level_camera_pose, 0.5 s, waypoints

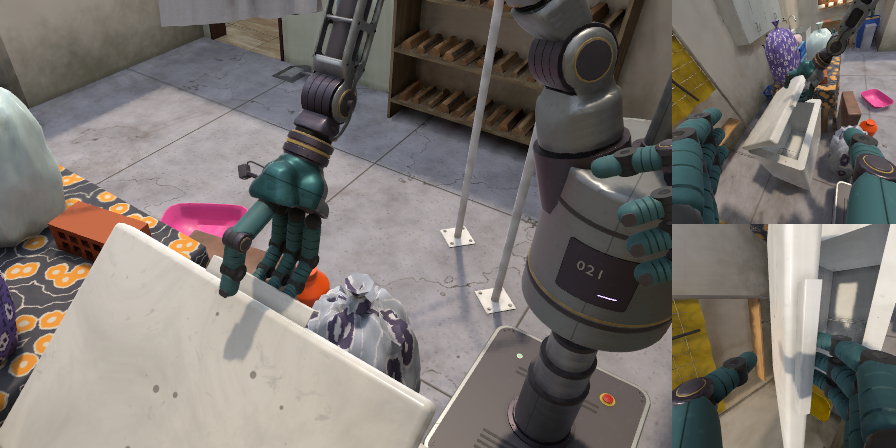R -148 696 684, -39 74 -55, 44 67 60, 91, tips 0 -61 232, 37 58 235, 0 58 235, -37 58 234. L 359 410 547, -88 45 12, 24 22 94, 202, tips 0 120 232, 37 -117 234, 0 -117 234, -37 -117 234. Camera 1010, 0 63 77, 100 0 0
R463674421461574445544567560091t500500500i500500500m500500500r500500500 L590603387412545512524522594202t500500500i500500500m500500500r500500500

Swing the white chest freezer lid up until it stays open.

R449652402463578449546563563088i500498500m500498499r500497499
